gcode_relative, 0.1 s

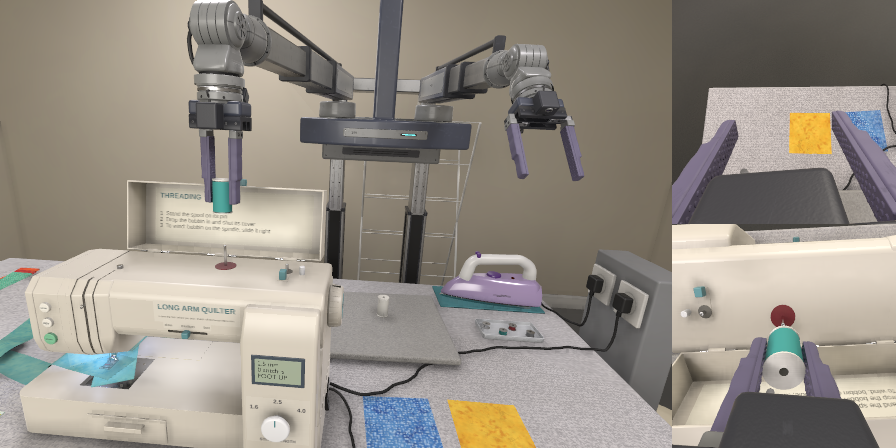R 895 -285 1147, 2 -1 -100, -14 -99 0, 29. L 809 235 1198, 61 5 -79, 9 -100 0, 80. Camera 1453 -75 1262, -96 -6 -26, -7 100 4

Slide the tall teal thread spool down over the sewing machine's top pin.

T1 G91 G1 X0.0 Y0.0 Z0.0 A0.0 B0.0 C0.0 S25.1
T2 G91 G1 X0.3 Y0.0 Z-0.2
